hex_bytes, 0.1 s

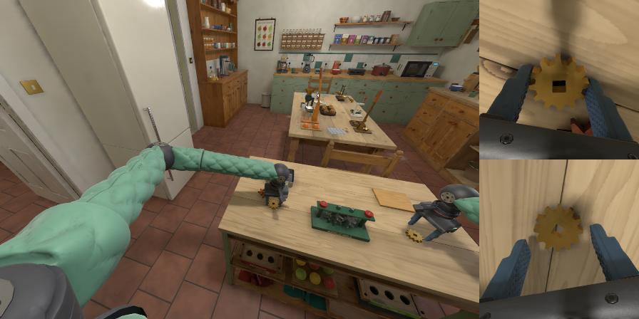R 760 650 384, -1 100 0, -9 0 100, 62. L 172 681 552, 0 100 0, -99 0 14, 55. Base. Camera 1498, 0 58 81, 100 1 0

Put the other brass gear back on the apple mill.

8008008008008008006FA8257A07297FE803711968800800800
